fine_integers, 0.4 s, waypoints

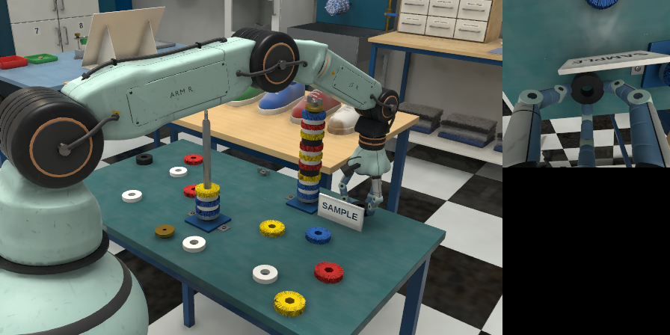R 654 -155 45, 1 -1 -100, 60 80 0, 38, tips 0 -31 147, 31 17 148, -12 9 148. Base. Camera -340 -626 612, 70 58 -41, 65 -76 2
65360,-15475,4468,9818,29742,-54,3775,0,-3101,14654,3087,1669,14839,-1171,860,14840,0,0,0

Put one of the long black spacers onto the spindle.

62189,-14058,11878,9943,29690,-56,2272,0,-1681,14133,1631,553,14334,38,-9,14130,9,14,-1
